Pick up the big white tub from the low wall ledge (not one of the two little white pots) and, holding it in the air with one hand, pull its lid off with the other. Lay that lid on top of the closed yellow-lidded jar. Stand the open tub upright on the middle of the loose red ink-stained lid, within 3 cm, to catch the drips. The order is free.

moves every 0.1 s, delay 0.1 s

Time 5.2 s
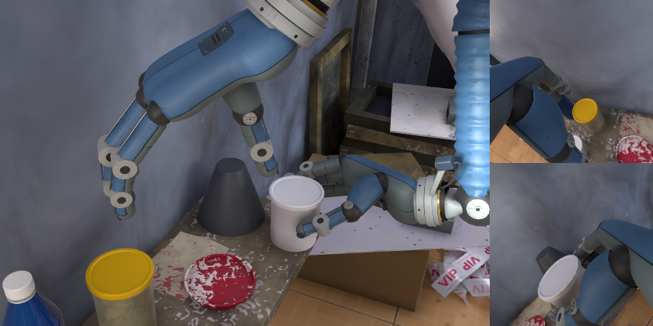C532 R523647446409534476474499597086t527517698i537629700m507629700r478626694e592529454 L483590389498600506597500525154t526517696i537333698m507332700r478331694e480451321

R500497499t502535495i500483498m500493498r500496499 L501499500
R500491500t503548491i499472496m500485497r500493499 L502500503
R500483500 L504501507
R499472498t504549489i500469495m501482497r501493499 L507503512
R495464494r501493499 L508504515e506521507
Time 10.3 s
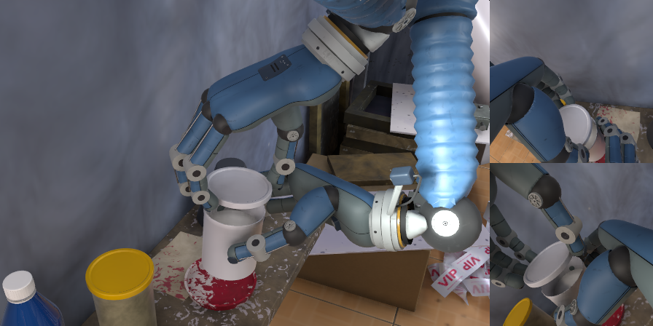C532 R494628409409534476474499597082t527520698i537628700m507628700r478624694e572523447 L496605411489599503596510524091t527483698i538368700m506365700r478374694e497493328

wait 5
L501499499
hold
hold
R498500501500501499500 L492498493500498500500
R496503503500502498500 L482498488501496499500
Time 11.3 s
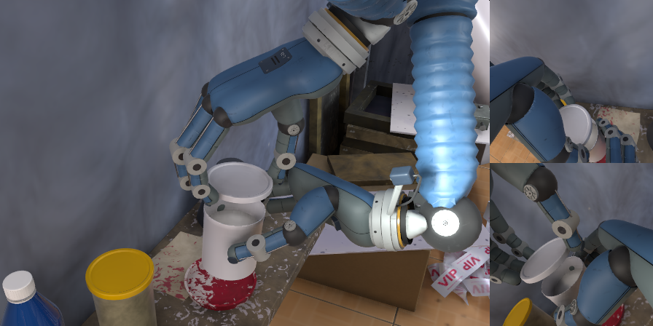C532 R494628409409534476474499597082t527520698i537628700m507628700r478624694e572523447 L496604411489599503596510525092t527483698i538368700m507365700r478374694e497493328

R493506505501503497500 L469498481501493498500
R492508506502503497500t501542492i499477497m501486497r501494499 L460499476502491497500
R492509506502504496500 L451501471502489497500e473503473
R492511507502504496500 L446504468502487497500
R493512506502504496500 L444509466502487497500
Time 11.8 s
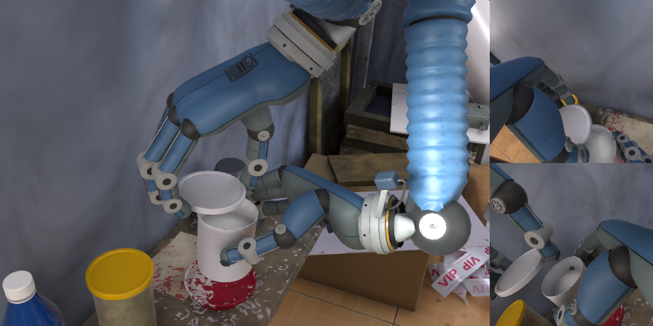C532 R491633412410538481479499598082t527520698i537628700m507628699r478624694e571525445 L482605403492600504593506536092t527483698i538368700m507365700r478374694e486493318

R494512505502504496500 L444514466502486497500
R496512503502503496500 L448518468502487498500
R498511501501502497500 L454521471502488498500
R500511500 L464524477501491499500
R501509500 L473527483501493499500
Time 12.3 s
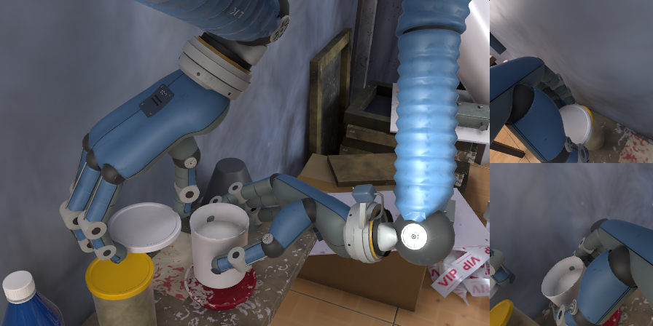C532 R489639414411543485483498598082t527520698i537628700m507628699r478624694e570527441 L460612390496600505585501553092t527483698i538368700m507365700r478374694e479496308

R501507500 L484527489
R501505500 L493525494
R501504499 L499520498
R501502499 L502515499
hold
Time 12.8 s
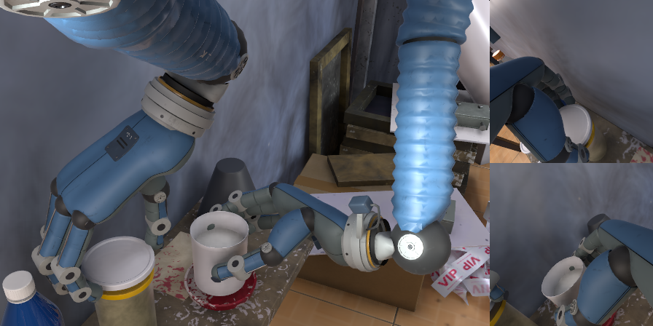C532 R489643414411543485483498599082t527520698i537628700m507628699r478624694e570530439 L454623387497600505582499557092t527483698i538368700m507365700r478374694e482502308

L501502499
hold
hold
R500499499t500522498i500488499m500493499r500497500 Lt501478498i498514499m501510499
R501499499t499500500i500499500m500499500r500499500 L501498499t499500500i500501500m500501500
